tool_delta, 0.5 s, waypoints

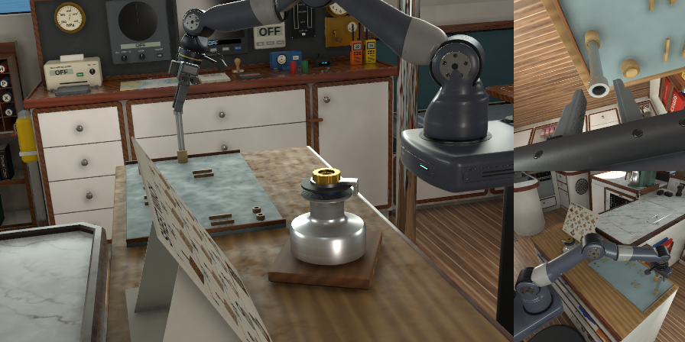R -231 342 1693, -33 94 -7, 20 0 -98, 37. Base. Camera 1368, -2 30 95, 100 6 0

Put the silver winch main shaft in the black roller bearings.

R501500502500500499463 B500500500
